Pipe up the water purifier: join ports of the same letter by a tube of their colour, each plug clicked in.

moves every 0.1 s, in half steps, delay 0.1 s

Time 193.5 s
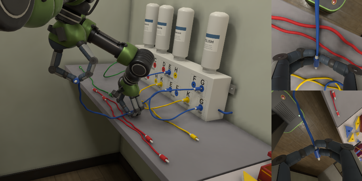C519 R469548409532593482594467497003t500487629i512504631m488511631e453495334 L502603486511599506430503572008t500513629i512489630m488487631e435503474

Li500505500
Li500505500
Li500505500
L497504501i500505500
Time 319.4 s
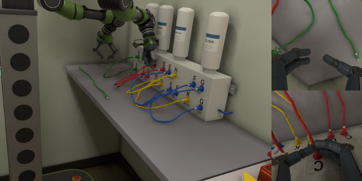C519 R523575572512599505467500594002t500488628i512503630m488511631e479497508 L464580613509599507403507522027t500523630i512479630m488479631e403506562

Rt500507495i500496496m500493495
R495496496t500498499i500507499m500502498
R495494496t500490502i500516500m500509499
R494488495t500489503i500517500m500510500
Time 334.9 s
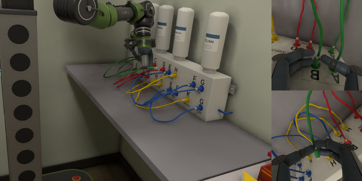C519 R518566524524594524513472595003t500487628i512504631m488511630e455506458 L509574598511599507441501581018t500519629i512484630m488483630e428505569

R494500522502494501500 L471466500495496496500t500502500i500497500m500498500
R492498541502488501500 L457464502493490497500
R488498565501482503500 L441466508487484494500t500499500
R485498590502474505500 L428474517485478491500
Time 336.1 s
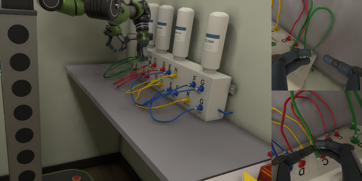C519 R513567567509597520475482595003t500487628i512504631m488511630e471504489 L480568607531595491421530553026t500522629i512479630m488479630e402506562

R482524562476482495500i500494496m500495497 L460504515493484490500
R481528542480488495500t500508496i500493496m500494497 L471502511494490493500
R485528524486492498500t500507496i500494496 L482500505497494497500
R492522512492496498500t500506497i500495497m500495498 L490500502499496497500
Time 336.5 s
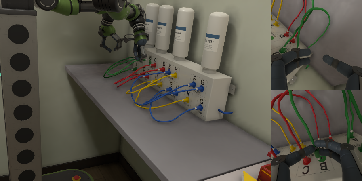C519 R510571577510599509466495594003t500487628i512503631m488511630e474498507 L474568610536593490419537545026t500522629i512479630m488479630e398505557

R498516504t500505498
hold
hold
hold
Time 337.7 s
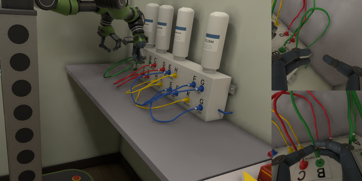C519 R510574578511599505464499593003t500487629i512503631m488511631e475496512 L473568610538592490418538543026t500522629i512479630m488479630e398505556

R514500504
R518500508501504498500
R518500508
R515502507
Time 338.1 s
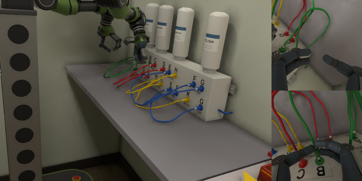C519 R512574579511599505465499594003t500487629i512503631m488511631e475495513 L473568610538592490418538543026t500522629i512479630m488479630e398505556

R514502504500500500500
R512502503
R512502503
R515500505
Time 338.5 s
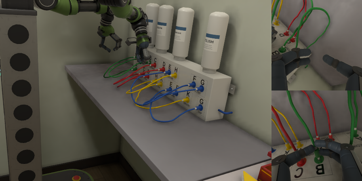C519 R514575581511599505466499594003t500487629i512503631m488511631e477493516 L473568610538592490418538543026t500522629i512479630m488479630e398505556

R518498508
R524496511
R527494513t500507496i500494496m500494497
R527494513t500508495i500493495m500493496
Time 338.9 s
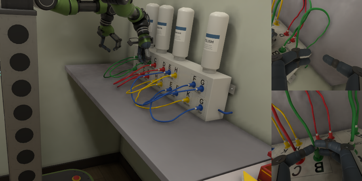C519 R517575582511599505466499594003t500487629i512503631m488511631e479491518 L473568610538592490418538543026t500522629i512479630m488479630e397505556

R527492513t500510494i500492495m500492495
R522494510501496498500t500511494i500491495m500491495
R520494509501490498500t500512493i500490494m500490494
Rt500512492
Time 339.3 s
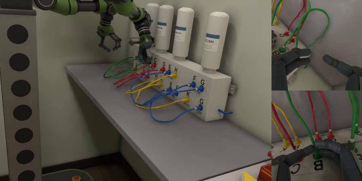C519 R518575582511599504465500594003t500488628i512503631m488511631e480490520 L473568610538592490418538543026t500522629i512479630m488479630e398505556

R518496508m500490494
R511496505503502499500
R500496500503508499500
R497498497
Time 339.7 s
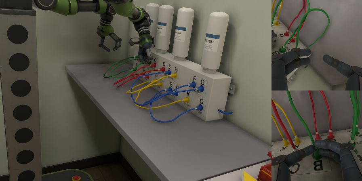C519 R518575582511599505463500593002t500488628i512503630m488511631e480490520 L473568610538592490418538543026t500522629i512479630m488479630e398505556

R494498495
R494498495500502500500
hold
Rt500509496i500493496m500492496
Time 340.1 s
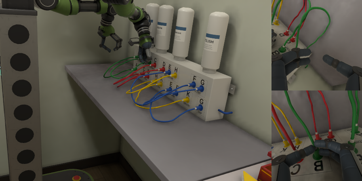C519 R518575582512599505465499594002t500488628i512503630m488511631e479491518 L474569611538592490418538543026t500522629i512479630m488479630e398505557

Rt500507497i500494497m500494497
Rt500508496i500493496m500493496
Rt500510494i500492495m500491495
Rt500511493i500491494
Rt500507496i500496496m500494496
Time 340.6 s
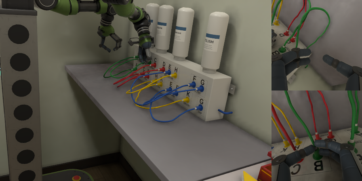C519 R517575582512599505465499594002t500488628i512503631m488511631e479491518 L473568610538592490418538543026t500522629i512479630m488479630e397505556

R495494496t500498499i500508499m500503498
R494486495t500491501i500516500m500509500
R490478493t500489502i500517500m500510500
R487468490504500500500t500491502 L496494498502502501500
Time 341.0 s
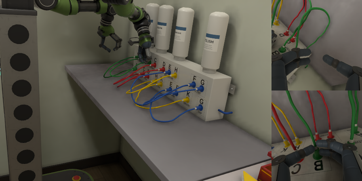C519 R517574582511599505465499594008t500486628i512509630m488513630e479491518 L473568610538592490418538543026t500522629i512479630m488479630e397505556

R482460483511500501500i500506500 L496488500504504502500
R475454473520502500500t500499500 L492478503508506506500
R469450462527502499500t500497500i500503500m500503500 L487470505512510508500t500504500i500497500m500497500
R461446451537504497500t500489500i500511500m500511500 L481458509518514508500t500512501i500488501m500488501
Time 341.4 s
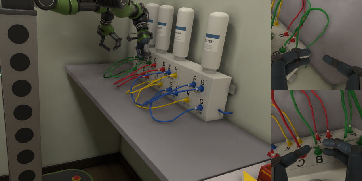C519 R514569580511599510466495594027t500478630i512521631m488521631e476496510 L473567611536593491418536545026t500522629i512479630m488479630e397505556

R454444441541504497500t500484508i500516508m500516508 L475448511524518511500t500517508i500484508m500484508
R450438433543506493500t500486508 L472438513528524511500
R445434428541508492500m500509506 L468432516531526510500i500492506m500492506
R443430427538510489500t500497502i500503502 L467430518533528509500
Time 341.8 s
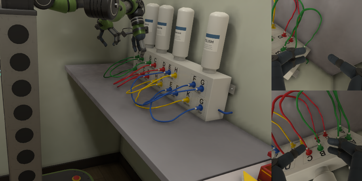C519 R508560572514594531468475591054t500464636i512535637m488535637e469504489 L469559613530595499422526557055t500537635i512465637m488465637e394504555

R441430427534512489500 L467430518533528509500
R445436433527512488500 L467434518532528506500
R453444441521512488500 L471440515529526504500
R464456455513508491500 L477454511523520502500
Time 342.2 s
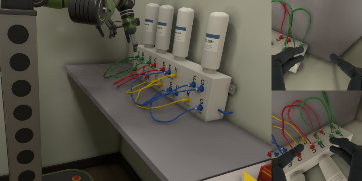C519 R499548561521585548471459587060t500461638i512538639m488538638e462507467 L464548616527596512431510572060t500540637i512462639m488462639e388503552

R474468466508506493500 L485468509517514501500
R485482480 L491482505511508501500
L497490503
hold
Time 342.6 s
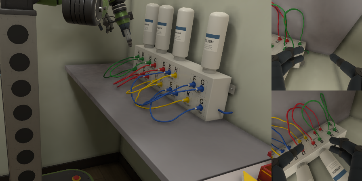C519 R494542554528581552473455585060t500461638i512538639m488538638e461506457 L461542618527594520439501579060t500540637i512462639m488462639e383501550

hold
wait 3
R497500501
hold
hold
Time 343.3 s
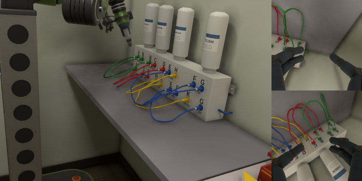C519 R494542554528581552473455585060t500461638i512538639m488538638e461506457 L460541618527594521439500579060t500540637i512462639m488462639e382501550

hold
hold
hold
hold
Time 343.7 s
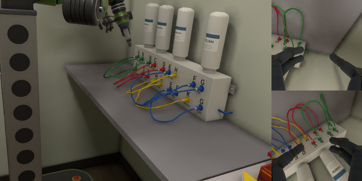C519 R494542554528581552473455585060t500461638i512538639m488538638e461506457 L460541619527594521439500579060t500540637i512462639m488462639e382501550

hold
hold
hold
hold
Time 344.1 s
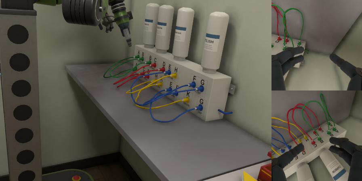C519 R494542554528581552473455585060t500461638i512538639m488538638e461506457 L460541619527594521439500579060t500540637i512462639m488462639e382501550

done
